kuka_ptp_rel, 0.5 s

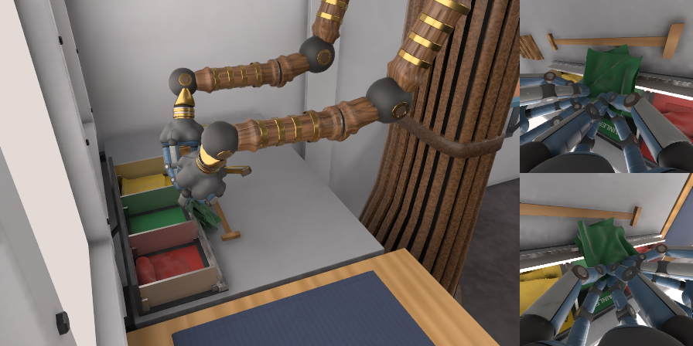R joints -25 18 26 77 25 -81 -52, 716 -34 107, 19 52 -83, 59 61 53, 3, tips 0 -12 181, 13 -1 182, -1 11 183, -13 3 181. L joints -24 17 24 77 25 -81 -50, 716 34 106, 20 -52 -83, -60 60 -52, 2, tips 0 11 180, 7 0 182, -2 -10 181, -14 -3 180. Torso joints 605. Base. Camera 867 998 794, -29 -79 -54, -94 35 -2

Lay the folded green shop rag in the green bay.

R: PTP_REL {A1 4.10, A2 8.48, A3 -0.36, A4 -13.31, A5 -2.42, A6 4.30, A7 -4.34}
R: GRIP(0.0)
L: PTP_REL {A1 2.64, A2 8.44, A3 1.79, A4 -13.03, A5 -2.76, A6 4.56, A7 -5.50}
L: GRIP(0.0)
